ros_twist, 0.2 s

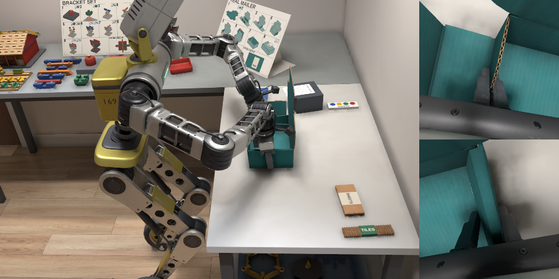R 455 -104 18, 13 0 -99, 0 -100 0, 31. L 467 105 20, 45 0 -89, 1 -100 0, 2. Base. Camera 422 -1373 1017, -11 81 -58, 99 8 -8

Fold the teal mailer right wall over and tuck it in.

right_twist: {linear: {x: -0.002, y: -0.024, z: 0.004}, angular: {x: 0.00, y: 0.01, z: 0.01}}
right_gripper: {position: 0.000}
left_twist: {linear: {x: 0.000, y: 0.000, z: 0.000}, angular: {x: 0.00, y: 0.00, z: 0.00}}
left_gripper: {position: 0.000}
cmd_vel: {linear: {x: 0.000, y: 0.000}, angular: {z: 0.00}}
